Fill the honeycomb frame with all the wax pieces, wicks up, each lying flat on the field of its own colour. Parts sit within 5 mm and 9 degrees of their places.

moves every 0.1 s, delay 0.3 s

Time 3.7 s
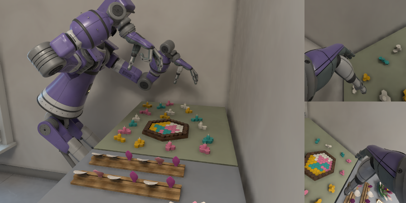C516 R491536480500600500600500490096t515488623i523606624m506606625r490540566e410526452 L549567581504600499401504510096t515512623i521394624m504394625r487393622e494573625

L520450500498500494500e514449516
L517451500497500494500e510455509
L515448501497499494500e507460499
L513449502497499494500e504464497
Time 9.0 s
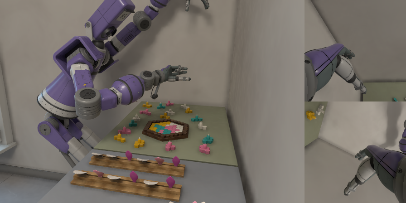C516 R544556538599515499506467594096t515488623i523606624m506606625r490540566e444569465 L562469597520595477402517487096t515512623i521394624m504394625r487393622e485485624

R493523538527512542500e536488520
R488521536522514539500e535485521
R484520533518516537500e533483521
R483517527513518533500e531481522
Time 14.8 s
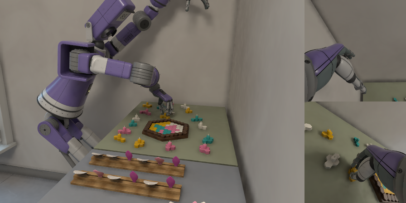C516 R519610564500600500589500455014t515532624i524561625m506561625r490540567e488546502 L562469597520595477402518487096t515512623i521394624m504394625r487393622e485485623

Rt500499500i500499500m501500500
Rt500504499i499498499m500499499r500500498
Rt500506498r500500497
Rt500507498i499497499m499497499r500500497
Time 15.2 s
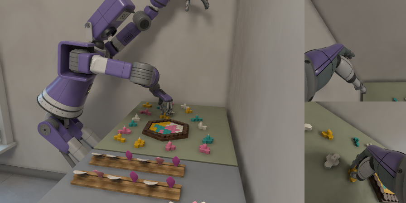C516 R519610564500600500589500455009t515533625i524556626m506557626r490540567e488546502 L562469597520595477402518487096t515512623i521394624m504394625r487393622e485485623

R500498500m500497499r500500497
R500494500t501505499r500500497
R499489497500497500500r500500497
R496485493500492499500r500501498
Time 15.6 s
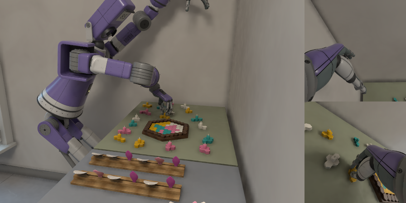C516 R519610564500600500589500455008t515534624i523556626m506558625r490540564e488546502 L562469597520595477402518487096t515512623i521394624m504394625r487393622e485485623

R493484486500486500500
R491485480500480500500e483483462
R488488474500474500500r500501499e474482452
R485492470500468500500e463485444
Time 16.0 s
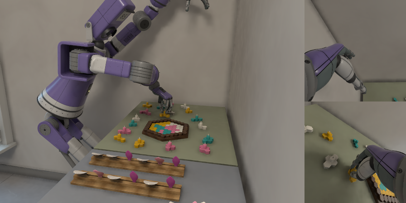C516 R518606563500600500593499462008t515534624i523556626m506558625r490541560e486542496 L562469598520595477402517487096t515512623i521394624m504394625r487393622e485485623

R483496466500464501500e452489441
R483499466500464501500e446491445
R483501465500464500500e443491453
R484503468500466500500
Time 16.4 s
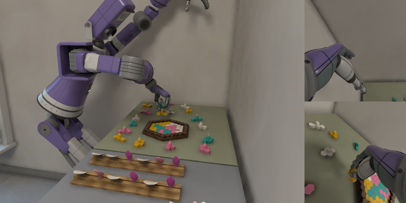C516 R513601551501600500600499501008t515534624i523556626m506558625r490542559e472536475 L562469598520595477402517487096t515512623i521394624m504394625r487393622e485485624

R485503471500470501500
R489502477500476501500
R492501483500481500500
R495501489500487500500
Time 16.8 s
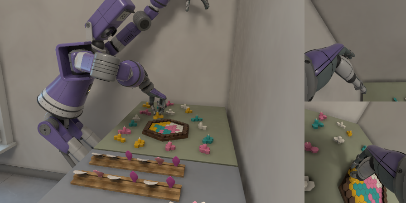C516 R505602537500600499587500550008t515534624i523556626m506558625r490542559e450533459 L562469597520595477402518487096t515512623i521394624m504394625r487393622e485485623

R498501494500493500500
R499501498
hold
hold
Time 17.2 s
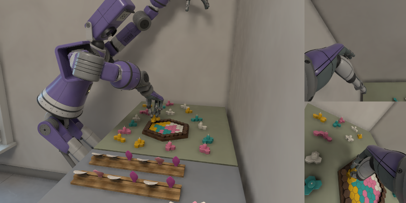C516 R502602531500600500572500569008t515534624i523556626m506558625r490542559e442532456 L562469597520595477402518487096t515512623i521394624m504394625r487393622e485485623

hold
hold
R501502500500503500500
R501503500500505500500
R500504500500504500500
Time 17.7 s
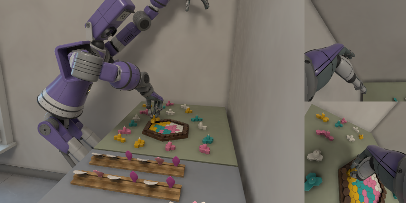C516 R502602531500600500572500570008t515534624i523556626m506558625r490542559e442532456 L562469597520595477402518487096t515512623i521394624m504394625r487393622e485485623

R500505500
R500506500
R500506501
R499505501
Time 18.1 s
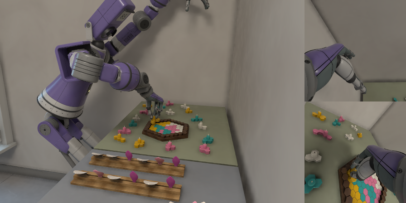C516 R502604531500600500575500566008t515534624i523556626m506558625r490542559e443534456 L562469597520595477402518487096t515512623i521394624m504394625r487393622e485485623

R499505501
hold
R500503500
hold
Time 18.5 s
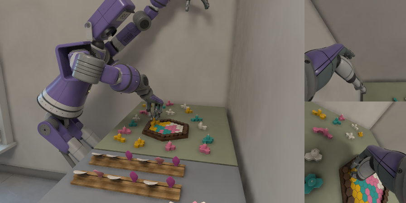C516 R502606531500600500575500566008t515534624i523556626m506558625r490542559e443535456 L562469597520595477402518487096t515512623i521394624m504394625r487393622e485485623

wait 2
R500501500t501503499i500499499m500499499
Rt500499500i500499500m500499500
Ri500501500m500501500
R500501500t500498500i500502500m500502500
Rt500498500i500503500m500503500
Rt500497500i500503500m500503500
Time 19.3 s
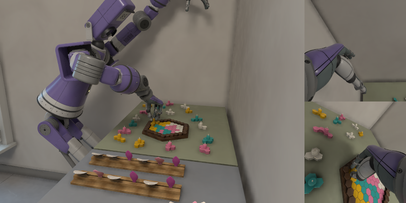C516 R502607531500600500575500566010t515532624i524556626m506558625r490542559e444535456 L562469598520595477402518487096t515512623i521394624m504394625r487393622e485485623

R500497500t500496500i500508500m500506500r500499503
R500493500t500498500i500506500r500499505
R500489500r500499505
R500487500e498491499
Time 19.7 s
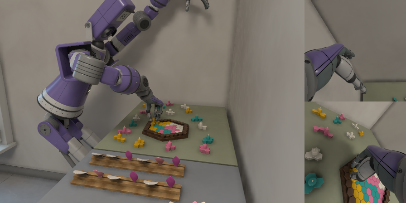C516 R502607531500600500575500566017t515529624i524561625m506562625r490542560e443535456 L562469597520595477402517487096t515512623i521394624m504394625r487393622e485485623

R500486500r500499502
R500488500
R500492500
R500494502
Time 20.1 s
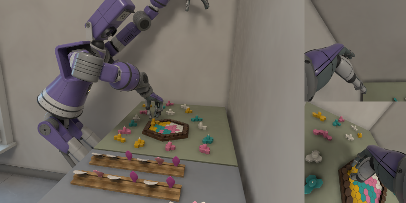C516 R502603531501600500575500566022t515528624i524565626m506566625r490541565e443533456 L562468597520595477402518487096t515512623i521394624m504394625r487393622e485485624

R499497509
R498499519500501500500
R497500531500502500500
R496500541500503500500
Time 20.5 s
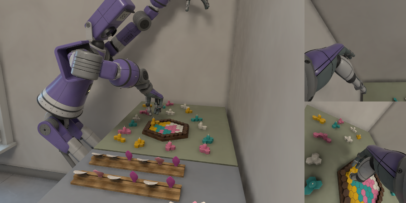C516 R502599532500600500575500566022t515528624i524565626m506566625r490540566e443531456 L562469597520595477402518487096t515512623i521394624m504394625r487393622e485485624

R494500550500503500500
R494500556500503500500e553503538
R493500560501503500500e554505546
R494500560501504500500e551505552
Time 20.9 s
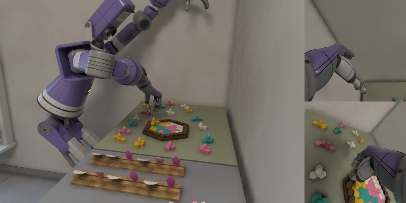C516 R500599548500600499578500563022t515528624i524565626m506566625r490540566e458532464 L562469597520595477402518487096t515512623i521394624m504394625r487393622e485485624

R493501559500504500500e546509555
R493500558500504500500e540507560
R493500559501504500500e533508564
R493500558500503499500e526507563
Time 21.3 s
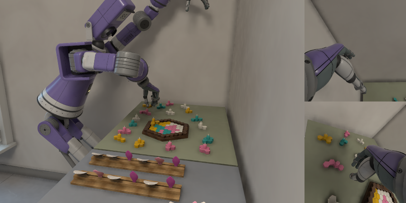C516 R498599573500600499581500559022t515528624i524565626m506566625r490540566e480534485 L562469597520595477402517487096t515512623i521394624m504394625r487393622e485485624

R493500558500503499500e520507563
R493500556500503500500e513507561
R494503547501503500500e507506550
R496507539
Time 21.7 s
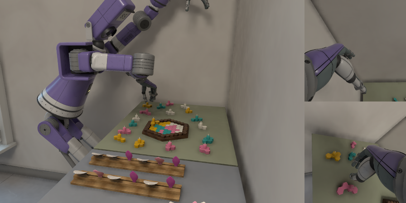C516 R495599598500600499584500555022t515528624i524565626m506566625r490540566e492537512 L562469598520595477402517487096t515512623i521394624m504394625r487393622e485485623

R498511525500501499500
R498512515500501500500e498517517
R499510507e498519505
R500507503e498517500
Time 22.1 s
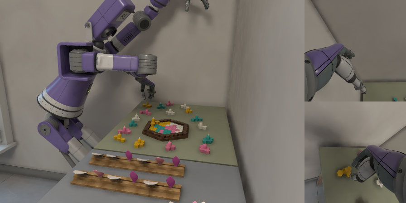C516 R493601614500600500585500552022t515528624i524565626m506566625r490540566e494539527 L562469598520595477402517487096t515512623i521394624m504394625r487393622e485485623

hold
R500501499
hold
hold
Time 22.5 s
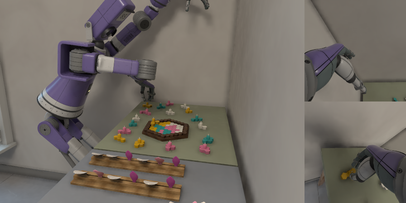C516 R493605617500600500586500551022t515528624i524565626m506566625r490540566e493547531 L562469597520595477402517487096t515512623i521394624m504394625r487393622e485485624

R500508500t500502500i500497500m500498500
R500515500t500505500i500495500m500495500
R499515500i500494500
R500509500t500504500i500494500m500495500
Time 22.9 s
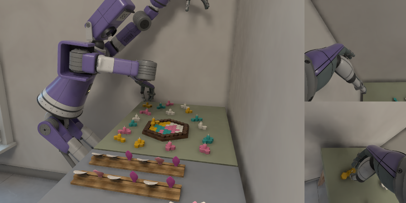C516 R493606617500600500586500552021t515529624i524564626m506565625r490540566e493547531 L562468597520595477402518487096t515512623i521394624m504394625r487393622e485485624

Rt500504500i500494500m500495500
R500501500t500504500i500494500m500495500
Rt500501500i500498499m500499500
Rt500505499i499497499m500499499
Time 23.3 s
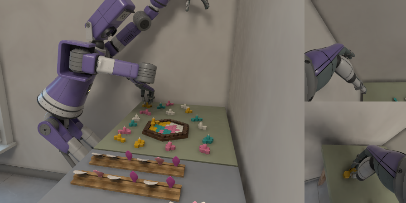C516 R493610617500600500586500552010t515534624i524558626m506559625r490540566e492550531 L562469597520595477402518487096t515512623i521394624m504394625r487393622e485485624

R500496500t501506497i499497498m500498498r500500497
R500491499t501508498i499496499m500496499
R503484492500499500500t501507498r500500497
R505480482500497500500r500500497
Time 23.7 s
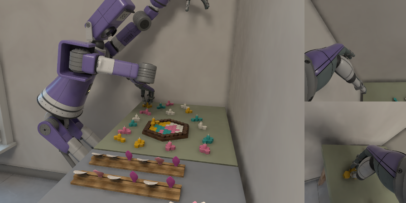C516 R493610617500600500586500552008t515534624i524556626m507558625r490540565e492550531 L562469597520595477402518487096t515512623i521394624m504394625r487393622e485485624

R509478471500496500500i499495498e501481465
R512481462500495500500e498480455
R515487454500493500500r500501499e492484445
R516492447500492500500e485487437
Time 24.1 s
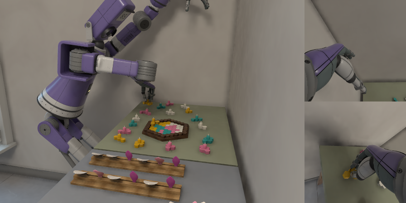C516 R495602610500600500584500555007t515534624i524556626m507558626r490540561e493545523 L562469598520595477402518487096t515512623i521394624m504394625r487393622e485485624

R517496442500492500500e477489434
R517499443500492500500i499496499m499496498r500501499e472490438
R518501443499492501500e468490443
R518502441499491501500e464491448
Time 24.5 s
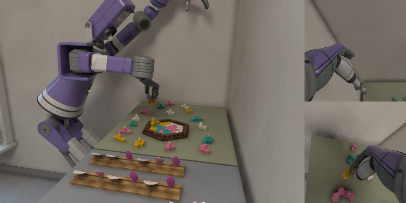C516 R501598591501600500578499562007t515534624i524556626m507558626r490541560e489540504 L562469597520595477402518487096t515512623i521394624m504394625r487393622e485485624

R518503443500491500500e463490455
R518505442500492500500
R517505444500492500500
R516506449500492500500
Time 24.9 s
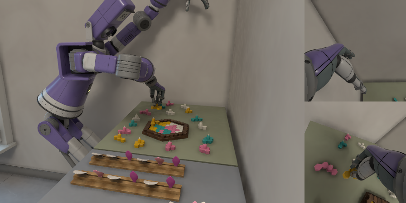C516 R508599564500600500569500573007t515534624i524555626m506557625r490542559e472535475 L562469597520595477402518487096t515512623i521394624m504394625r487393622e485485624

R514506457499494500500
R511505466499495500500
R507504477499496500500
R504503486e495499497
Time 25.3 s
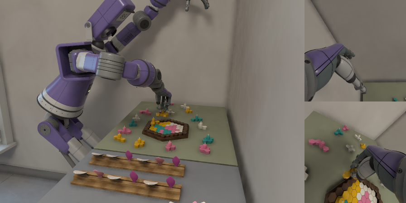C516 R514601544500600501562499579007t515534624i524555626m506557625r490542559e461533466 L562468597520595477402518487096t515512623i521394624m504394625r487393622e485485624

R502501493e498498499
Re500497500
hold
R500500501500499500500
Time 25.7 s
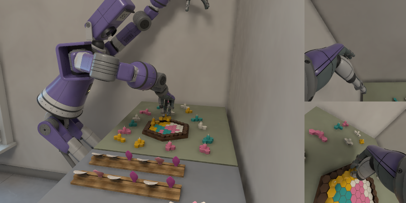C516 R517602535500600500558500581007t515534624i524555626m506557625r490542559e456534463 L562469597520595477402518487096t515512623i521394624m504394625r487393622e485485624

hold
R500500500
hold
R499501500500500499500
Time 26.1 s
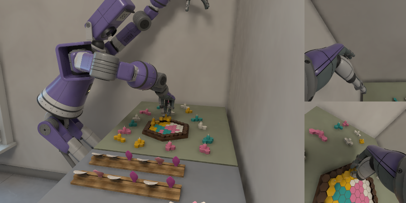C516 R517603535500600500558500582007t515534624i524555626m506557625r490542559e456533463 L562468597520595477402518487096t515512623i521394624m504394625r487393622e485485624

R499502501501499498500
R499503501
R500505500
R500506500
R500506500
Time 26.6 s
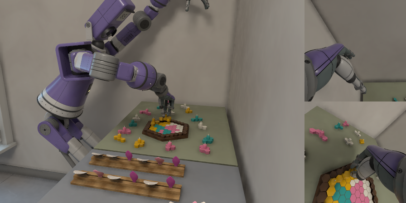C516 R517603536502600501557499582007t515534624i524555626m506557625r490542559e456534462 L562469597520595477402518487096t515512623i521394624m504394625r487393622e485485624

R500505501
R500505501
R500504501
R500503500
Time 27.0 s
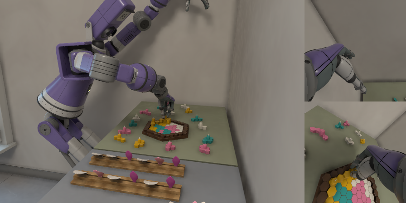C516 R517605536502600501557498582007t515534624i524555626m506557625r490542559e456535463 L562469597520595477402518487096t515512623i521394624m504394625r487393622e485485624

hold
hold
hold
R500501500t500503499i499498499m500498499
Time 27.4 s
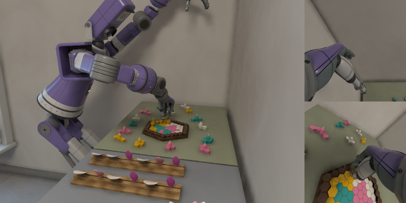C516 R517607536502600501557498582007t515534624i524555626m506557625r490542559e456536463 L562469597520595477402518487096t515512623i521394624m504394625r487393622e485485624

Rt500501500i500499500m500499500
Rt500499500i500501500m500501500
Rt500499500i500502500m500502500
Rt500498500i500503500m500503500
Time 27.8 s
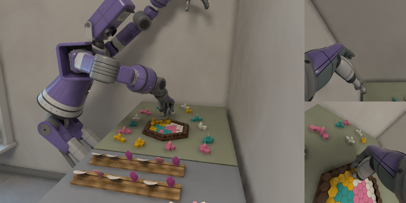C516 R517607536502600501557498582009t515533625i524556626m506558626r490542559e456536463 L562469598520595477402518487096t515512623i521394624m504394625r487393622e485485624

Rt500497500i500503500m500503500
R500497500t500494500i500509500m500506500r500499502
R500493500t500497500i500507500r500499505
R500488500r500499505
R500486501r500500504
R500486500
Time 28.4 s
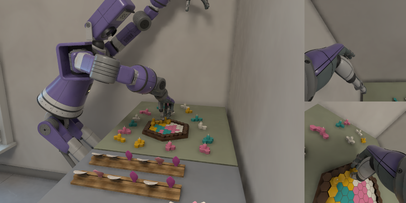C516 R517607536502600501557499582017t515530625i524561626m506562625r490541559e456536463 L562469597520595477402517487096t515512623i521394624m504394625r487393622e485485624

R501487502499500501500r500500502
R504491509
R510494519500499501500
R516497532e529495521
